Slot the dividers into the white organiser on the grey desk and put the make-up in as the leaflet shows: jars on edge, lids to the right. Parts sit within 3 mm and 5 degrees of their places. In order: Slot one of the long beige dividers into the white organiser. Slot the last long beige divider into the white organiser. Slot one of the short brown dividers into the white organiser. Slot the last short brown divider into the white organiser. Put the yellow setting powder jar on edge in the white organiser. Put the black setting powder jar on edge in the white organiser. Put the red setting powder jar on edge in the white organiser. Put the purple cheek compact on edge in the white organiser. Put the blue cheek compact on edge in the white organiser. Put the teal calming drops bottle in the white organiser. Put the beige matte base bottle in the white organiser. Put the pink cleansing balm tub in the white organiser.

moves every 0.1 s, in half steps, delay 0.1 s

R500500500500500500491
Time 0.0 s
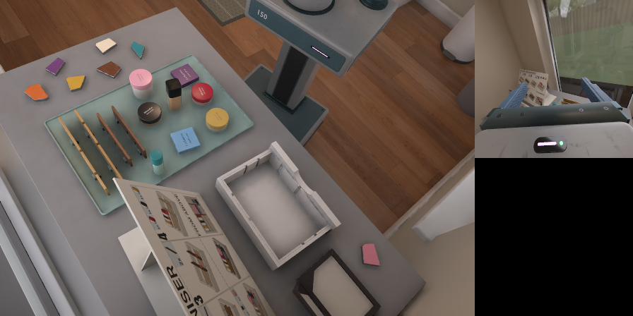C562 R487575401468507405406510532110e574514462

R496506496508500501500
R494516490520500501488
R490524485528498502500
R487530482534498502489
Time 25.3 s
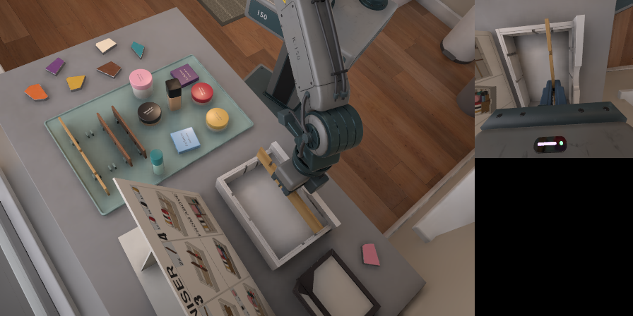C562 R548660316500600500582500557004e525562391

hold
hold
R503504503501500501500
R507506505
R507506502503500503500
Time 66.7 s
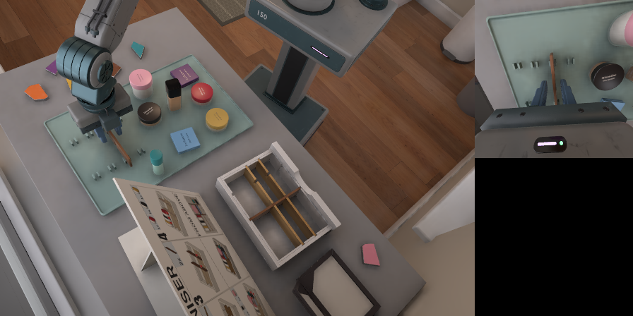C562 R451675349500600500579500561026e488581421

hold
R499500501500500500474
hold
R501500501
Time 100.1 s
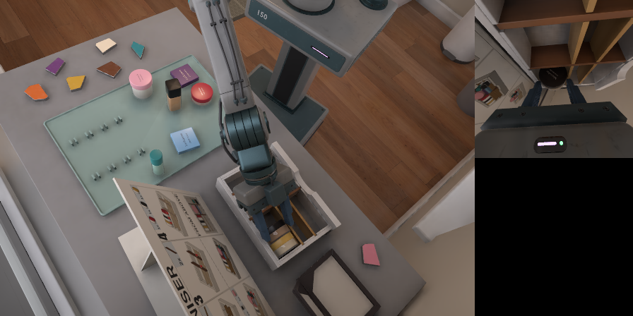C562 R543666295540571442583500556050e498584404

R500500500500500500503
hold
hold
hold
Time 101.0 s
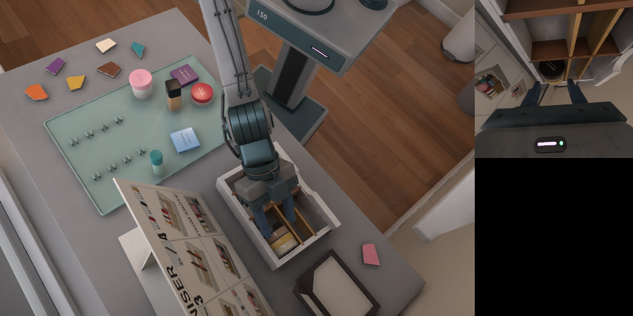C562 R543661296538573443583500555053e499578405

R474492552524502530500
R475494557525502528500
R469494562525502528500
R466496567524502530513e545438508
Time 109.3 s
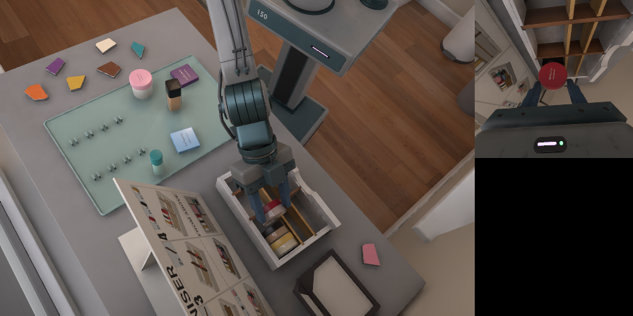C562 R539656301536576446583500555053e500570409

R501506499
R500510500500500500500
R500510500
R500512500
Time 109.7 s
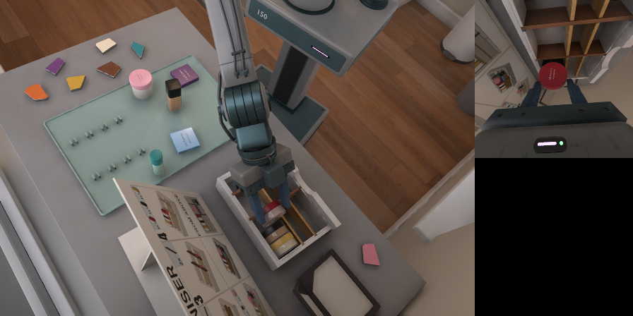C562 R539657301536576446583500556052e500571409

R500512500
R500512500
R501510501
R500510500
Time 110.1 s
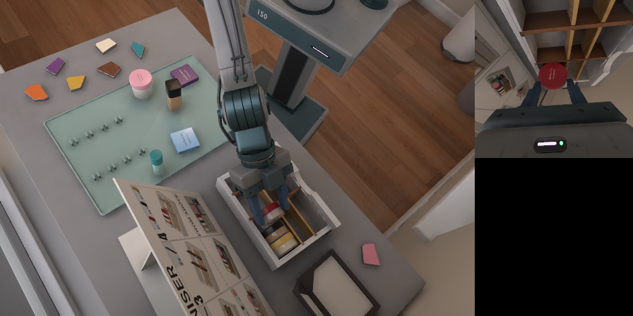C562 R539660301536576446583500556052e500573408

R500512500
R499512501
R500510500
R500510500
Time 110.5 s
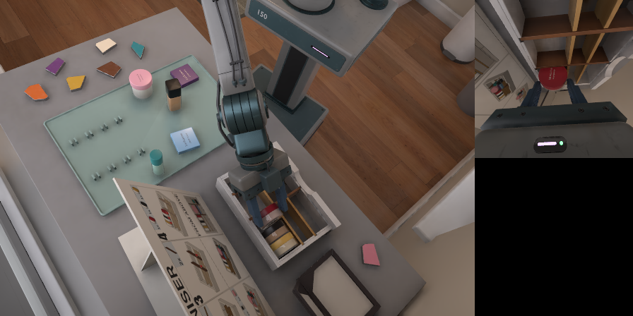C562 R539662301536576446583500556052e500574407

R500510500
R500510500
R500512500
R500512500
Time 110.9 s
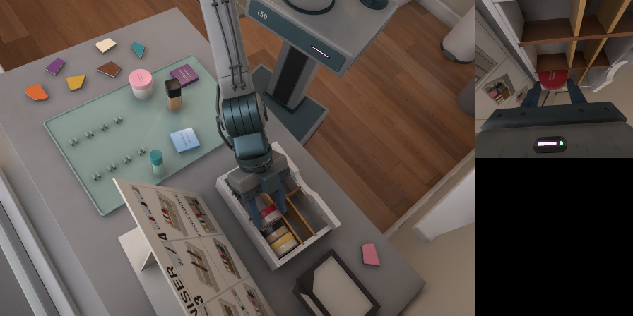C562 R539665301536576446583500556052e499575406

hold
R499502501
hold
hold
R500500500500500500514
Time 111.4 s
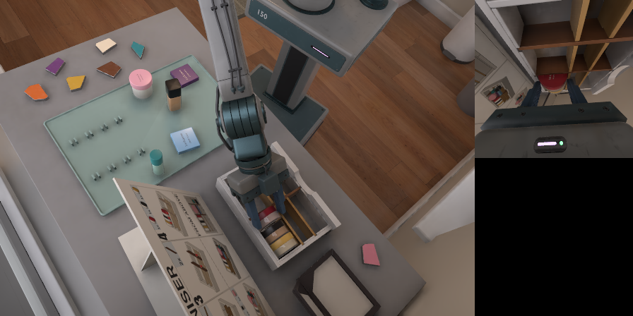C562 R539666301536576446583500556052e499576406

R500500500500500500503
hold
hold
hold
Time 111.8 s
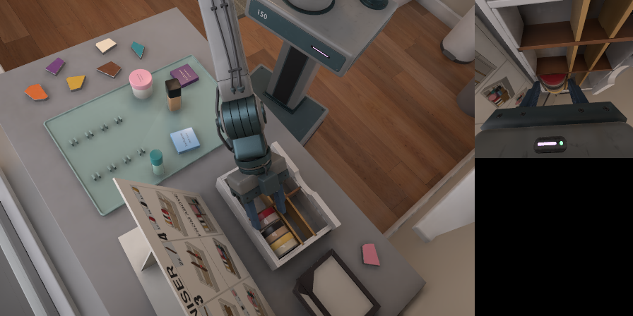C562 R539666301536576446583500556055e499576406

hold
R495472510501500504500
R487448522504500510500
R474448547507500520500
R459464568510500529500
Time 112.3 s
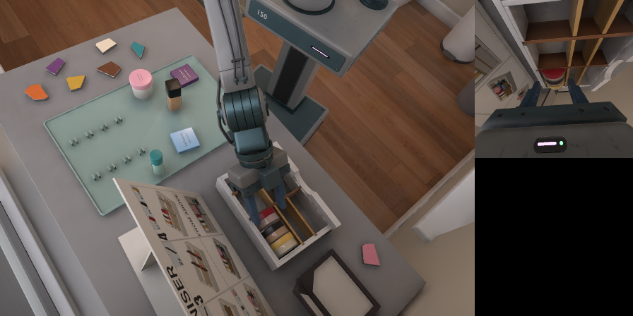C562 R538661303533578447583502556055e501570408

R453468579509500535500
R451468583511500536500e563400541
R449470585512500538500e568410538
R446476587513502536507
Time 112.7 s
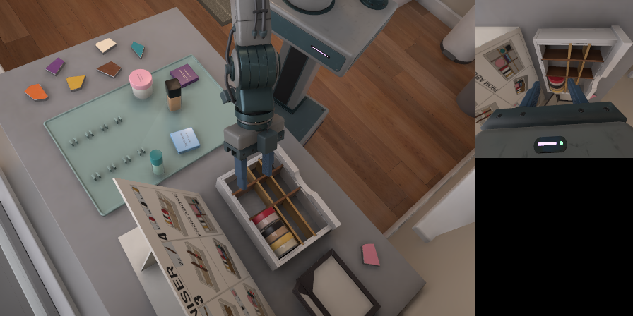C562 R528653319513587453580518556055e512548417

R445482591512502529500
R446488596511502525507
R441496600513502521500
R446500599512502519505
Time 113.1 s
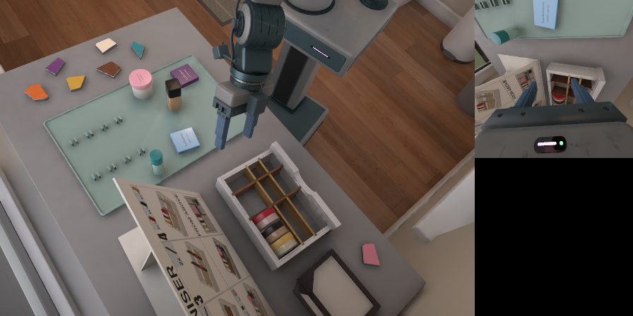C562 R516649339492591460575532558070e525533425

R443502598512502516500
R446500599509500510500
R446502599505502503500
R447502597502502496500
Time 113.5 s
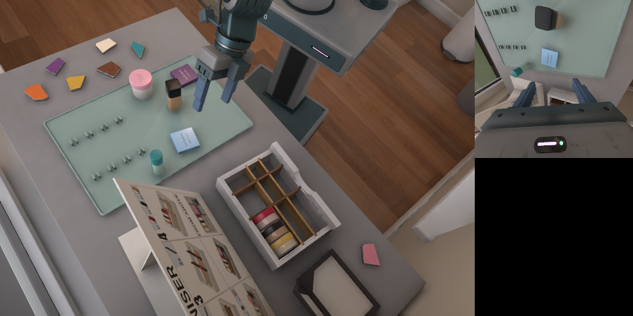C562 R504649361481593467572536560075e531527435

R450504597502502493500
R451508596499502490500
R459516584494500481500
R466522570490498474500
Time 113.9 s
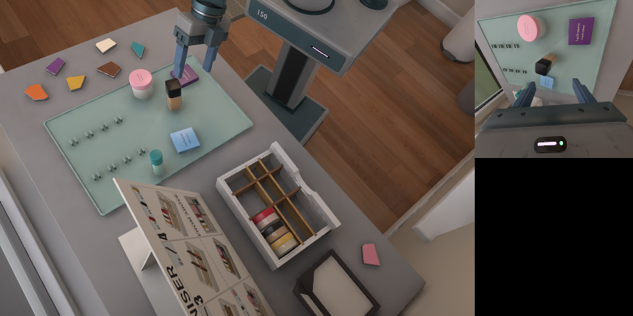C562 R494650382485594468574532559075e524526452

R471524558485496471500
R479526548482494468500
R482528546481496466500e431612633
R482528546481496466500
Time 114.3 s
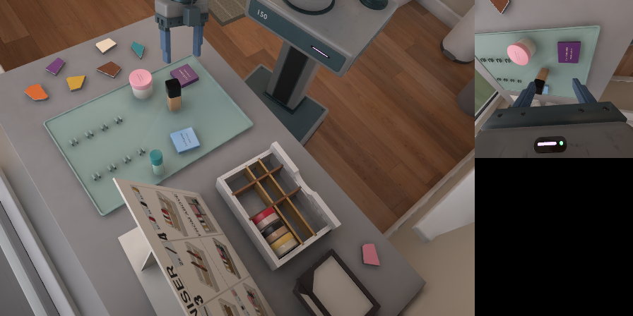C562 R488654395506591458578522558075e505543482

R482528546482496468500
R482526546482494468500
R483526544482494468500
R483524541484496469500
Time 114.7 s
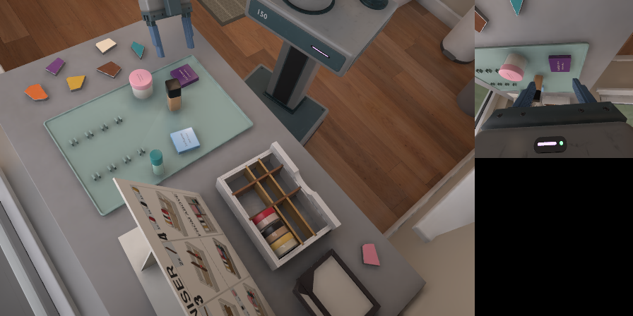C562 R484660405529579446580510559075e496569506

R486520536487496474500
R488516526490498480500
R493508514
R498502504497500497500
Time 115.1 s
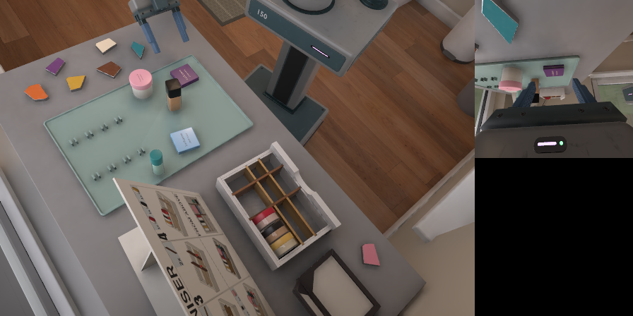C562 R480664412545565439580501560075e495588515

R501500499
hold
R502504496
R516518478
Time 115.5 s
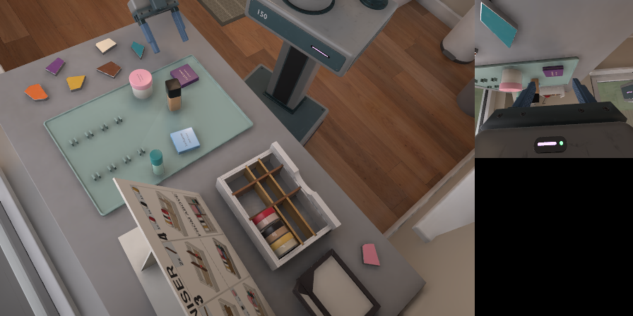C562 R480664413546564439580500560075e495589516

R527534461503498500500
R528538459
R523538469
R517536477
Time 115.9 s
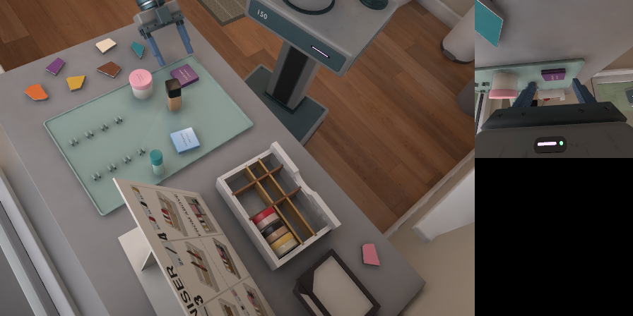C562 R485670406547565440579499561075e491591511

R514534482
R508520488
hold
R500502500
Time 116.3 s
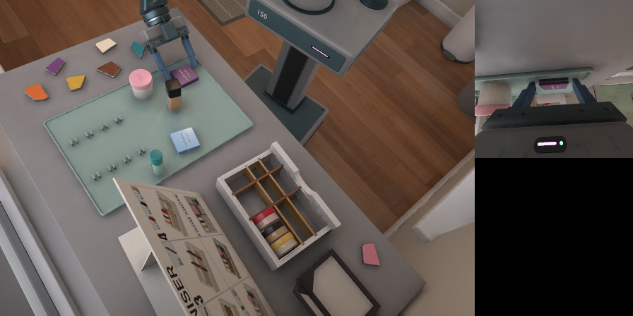C562 R488677402547565440579500561075e489595508

R500502500500500500460
R500502500500500500460
R499502501500500500460
R499502501500500500490
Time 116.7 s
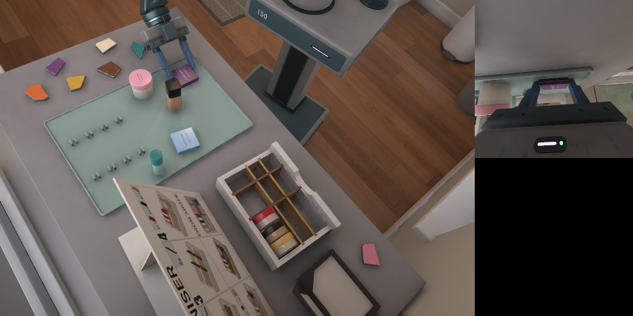C562 R488677402547564440579500561055e489595508

R499502501501500501490
R499502501501500501490
hold
hold
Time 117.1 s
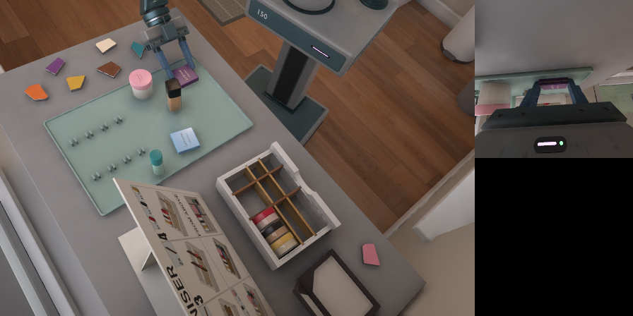C562 R488677402547565440579500561055e489595508

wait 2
R500472500
R503446497502500506500
R515444492506496516500
R521458487510490526500
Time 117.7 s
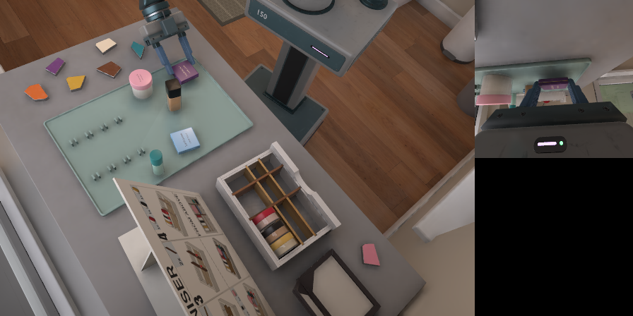C562 R488671402545566440579501561055e490590508

R522466483511488533500
R524466484512488535500
R524466484512488535500
R522466483512490535500
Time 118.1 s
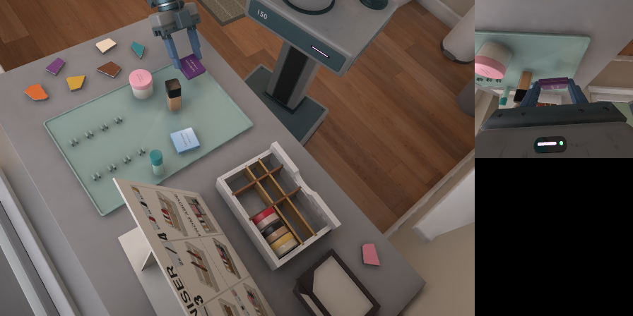C562 R493663399533580449573513568055e493569500

R522466483511490533500
R524466484512488532500
R524464484514488533500
R522464483512490535500
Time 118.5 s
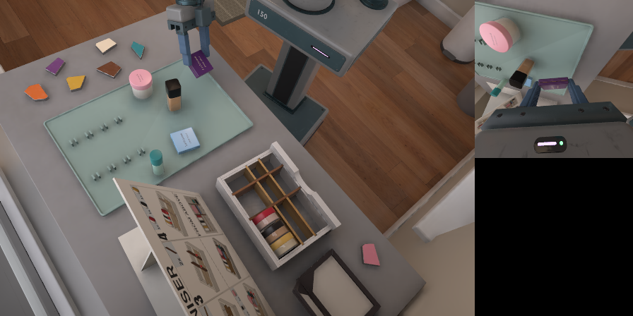C562 R498656396515590459562524575055e503546485

R524464482512490535500
R522464483512488535500
R524464482512488535500
R525466478512488532500
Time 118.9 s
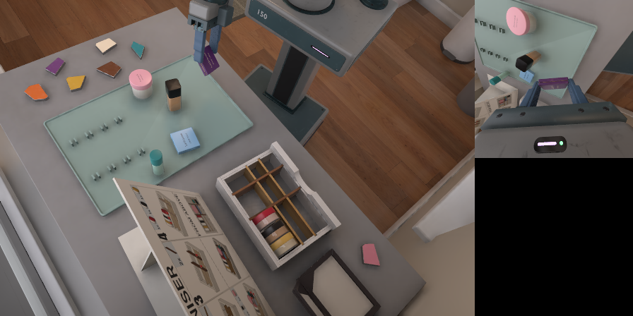C562 R502648392493595468548531582055e524526466

R532472467510482526500
R537480454506476519500
R543488443502470511500e507500475
R550496432501464507500
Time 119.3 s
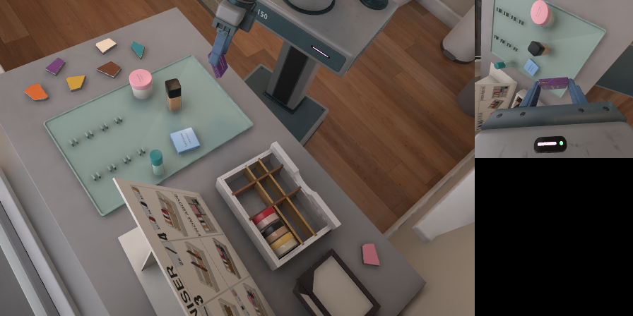C562 R509642385478594473530533590055e541519453

R553498427501462504500
R556500424501462507500
R559498421499464508500
R559498419499464511500
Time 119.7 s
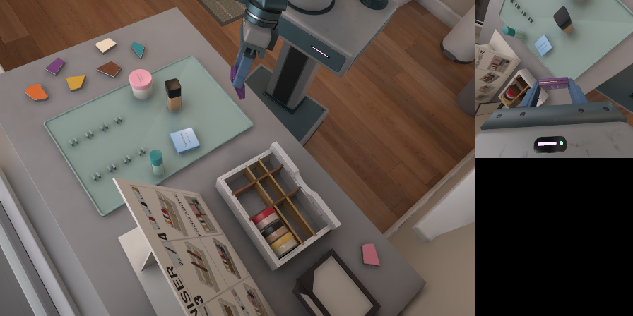C562 R520642370481593468502533594055e537521447

R556500418499464511500
R555502420499466511500
R547504424499470517500
R537506427501476523500e496528432
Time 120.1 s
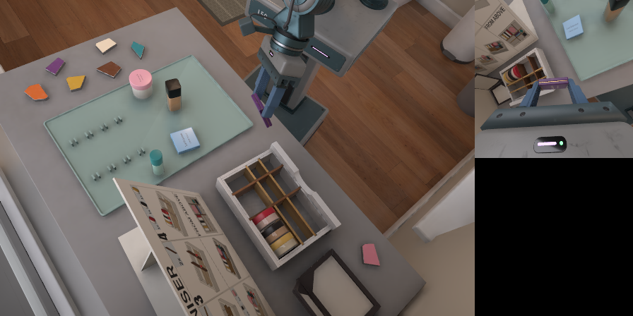C562 R532642352483591463475532591055e533525435

R526510429504482529500
R516514430505488533500
R513516433505490536500
R514516434506490537500
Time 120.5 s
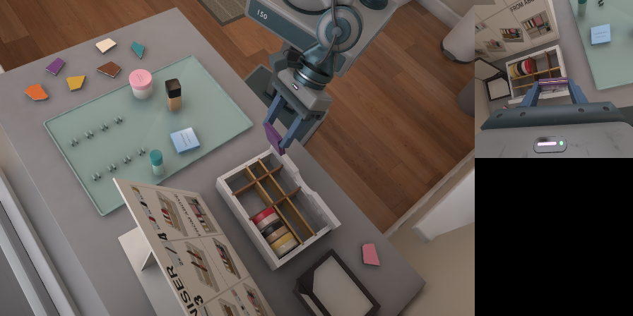C562 R538644336470588463456522587055e534532418

R510516435506490537500
R508518440505492533500
R507528459503494524500
R503536479501496513500
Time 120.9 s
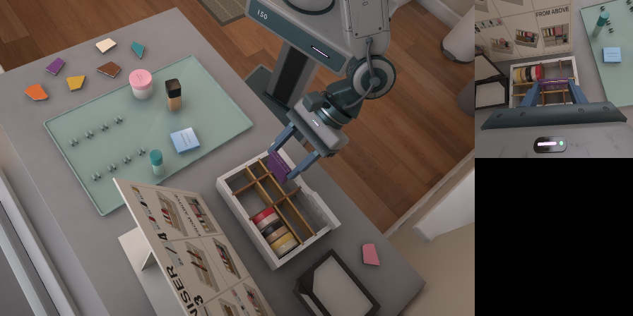C562 R541648322450579464446504584055e539542401

R499526493
hold
R501500501
hold
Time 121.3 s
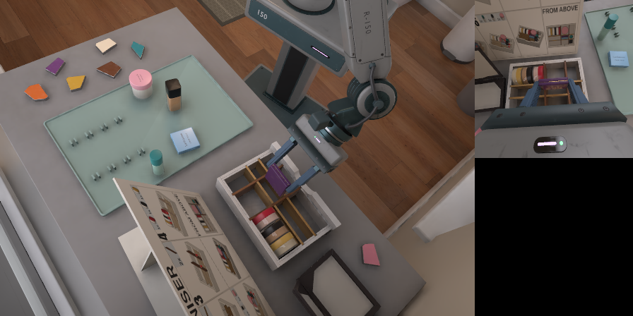C562 R541654319447576463444501583055e541547395

hold
R496504501501502501500
R491506502
R493508501
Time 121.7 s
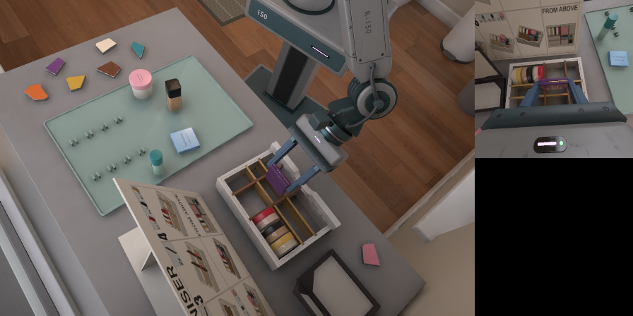C562 R541654319446576464444500583055e541547395

R496510501
R497512500
R500512500
R500510500
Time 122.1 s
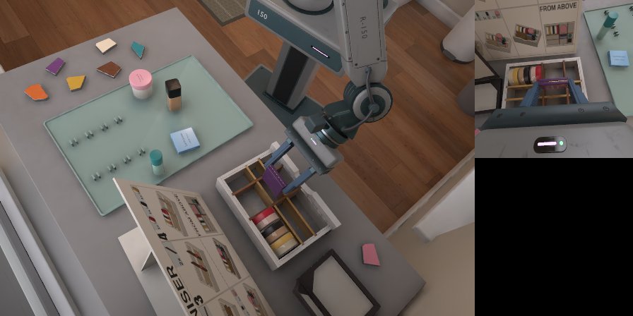C562 R540656319446576464445500583055e541548394

R500510500
R500510500
R500512500e492510494
R500512500
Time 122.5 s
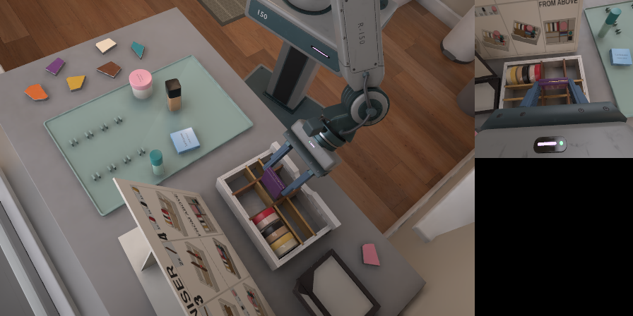C562 R540659319446576464445500583055e540550392

R499510501
R500510500
R500510500
R500512500
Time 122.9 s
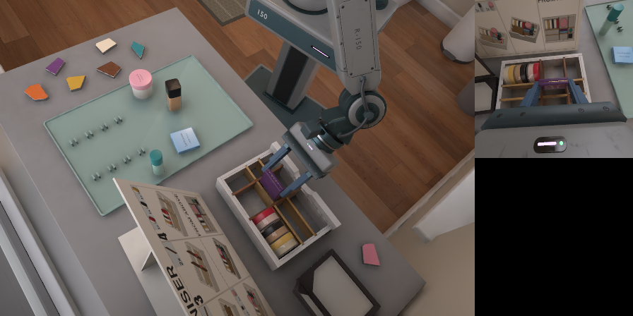C562 R540661319446576464445500583055e539552391

R500512500
R500510500
R500510500
R500512500
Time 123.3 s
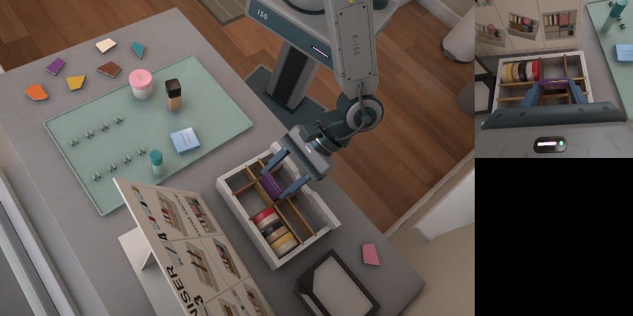C562 R540664319446576464445500583055e539553390

R500512500
R500510500
R500510500
R500510500
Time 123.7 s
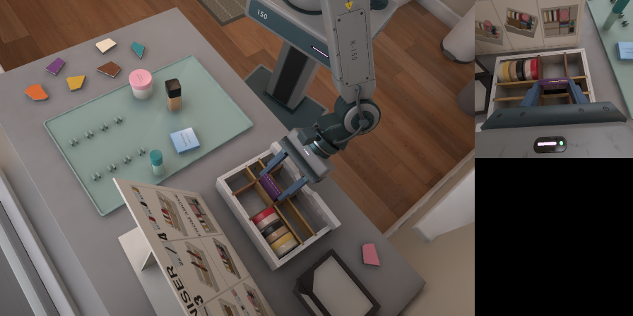C562 R540666319446576464445500583055e539555389

R501512501
R501508501
R500500500
hold
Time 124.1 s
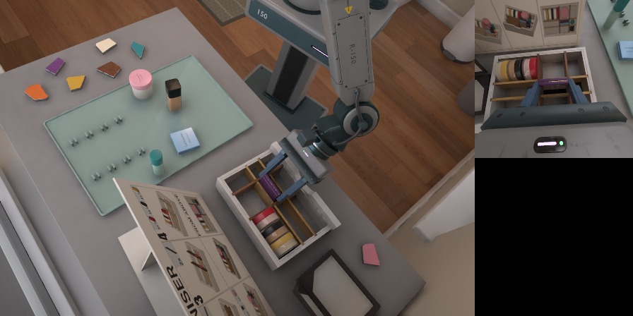C562 R540667319445575464445500583055e540556388

hold
hold
hold
hold
R501500501500500500515
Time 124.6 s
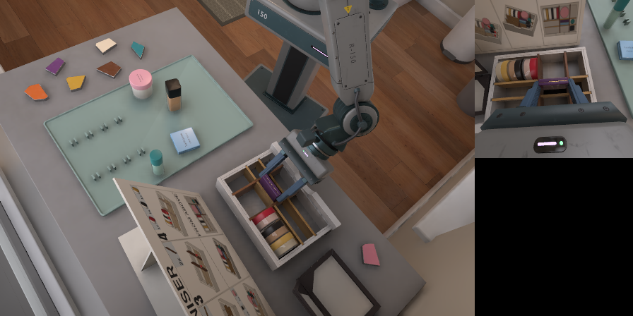C562 R540667319446576464445500583055e539556388

R501500501501500499506
hold
hold
hold
